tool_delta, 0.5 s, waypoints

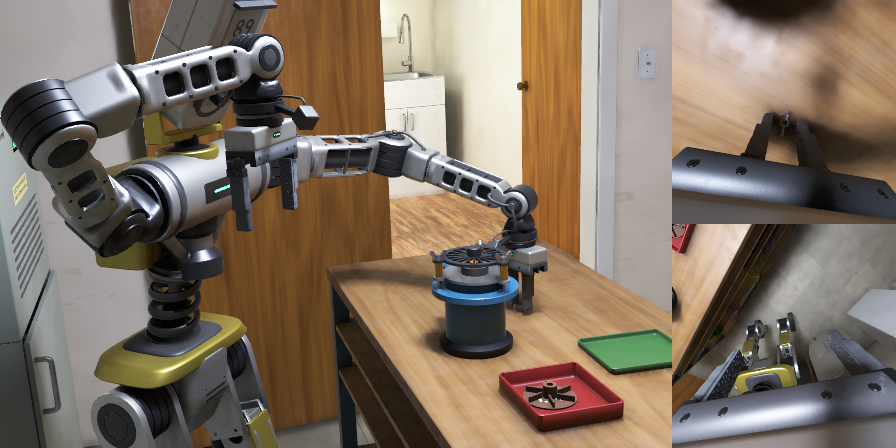R -111 273 1143, 0 100 0, -45 0 -89, 110. L 338 615 1647, 1 100 0, -48 0 87, 30. Base. Camera 1497, -2 25 97, 100 6 0

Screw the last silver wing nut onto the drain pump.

L500501508500500500470 B500500500
